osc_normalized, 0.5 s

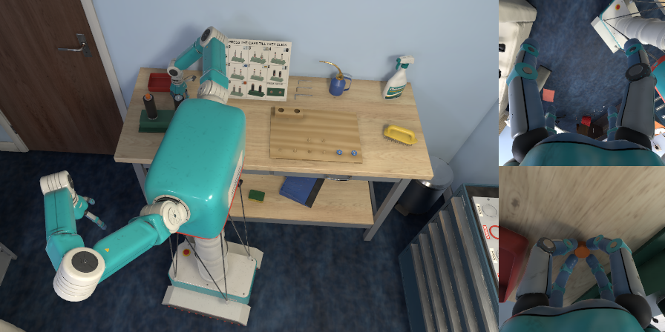R 322 -596 21, 0 0 -100, -1 100 0, 21, tips 0 -17 122, 17 0 123, 0 18 123, -17 0 123. L 292 307 393, 0 1 -100, 1 -100 -1, 126, tips 0 73 123, 73 0 123, 0 -73 123, -73 0 123. Base. Camera -323 746 1552, 11 -55 -83, -97 -23 3

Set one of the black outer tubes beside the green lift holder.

[-0.026, 0.049, 0.639, 0.000, 0.000, 0.000, -0.06, 0.000, -0.132, 0.007, 0.129, 0.000, 0.006, 0.000, 0.130, 0.005, -0.129, 0.000, 0.005, 0.000, 0.000, 0.000, 0.000, 0.000, 0.000, -1.00, 0.000, 0.000, 0.000, 0.000, 0.000, 0.000, 0.000, 0.000, 0.000, 0.000, 0.000, 0.000, 0.000, 0.000, 0.000]
